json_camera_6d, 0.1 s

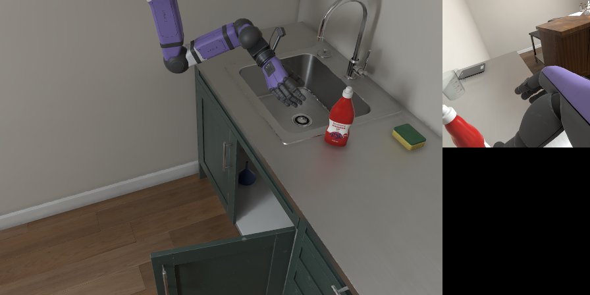R 249 -178 1316, 80 52 30, -14 65 -75, 80, tips 15 0 122, 21 94 122, 4 95 123, -13 96 119, -28 95 102. Base. Camera 1886, 1 -73 -68
{"arm": {"position": [0.249, -0.178, 1.316], "rotation": [0.587, -0.556, -0.589, -0.140, 0.647, -0.750], "gripper": 0.080, "thumb": [0.015, 0.000, 0.122], "index": [0.021, 0.094, 0.122], "middle": [0.004, 0.095, 0.123], "ring": [-0.013, 0.096, 0.119], "little": [-0.028, 0.095, 0.102]}, "base": [0.000, 0.000, 0.000]}

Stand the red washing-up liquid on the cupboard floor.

{"arm": {"position": [0.248, -0.178, 1.316], "rotation": [0.587, -0.555, -0.589, -0.140, 0.647, -0.750], "gripper": 0.080, "thumb": [0.015, 0.000, 0.122], "index": [0.021, 0.094, 0.122], "middle": [0.004, 0.095, 0.123], "ring": [-0.013, 0.095, 0.119], "little": [-0.028, 0.094, 0.102]}, "base": [0.032, 0.000, 0.000]}
